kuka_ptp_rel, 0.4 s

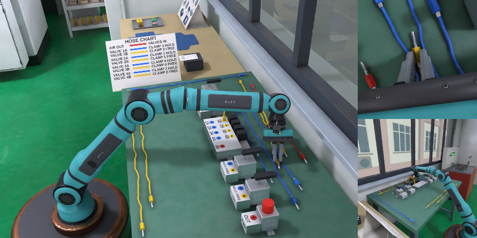R joints -18 37 59 -27 85 -86, 990 196 22, 13 -44 -89, -96 -28 0, 12. Base. Camera 1058 -992 1001, -32 77 -55, 94 34 -7

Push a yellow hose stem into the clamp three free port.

PTP_REL {A1 3.68, A2 -2.97, A3 -4.23, A4 11.96, A5 2.38, A6 3.53}
GRIP(0.1)
